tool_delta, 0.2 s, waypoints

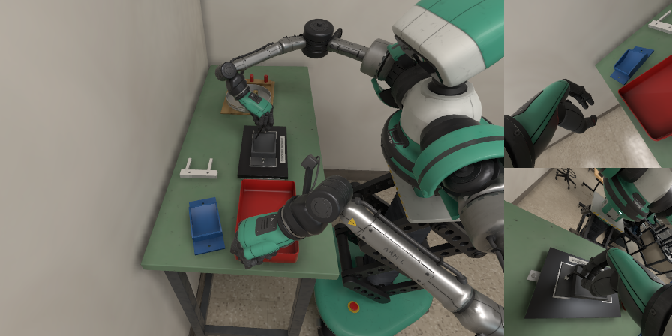R 25 609 808, 5 100 0, 93 -4 -35, 0, tips 15 39 124, 25 54 125, 5 54 126, -10 43 56, -22 41 51. L 4 527 290, 0 100 0, 100 0 -8, 21, tips 15 -29 124, 24 -65 125, 6 -64 125, -10 -40 66, -22 -39 60. Base. Camera 695, -1 71 71, 100 2 0

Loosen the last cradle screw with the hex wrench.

R503491496499498545499t502516494i498493498m500492496r500500500l500500500 L500500500500500500499t500500500i500501500m500500500r500500500l500500500 B500500500
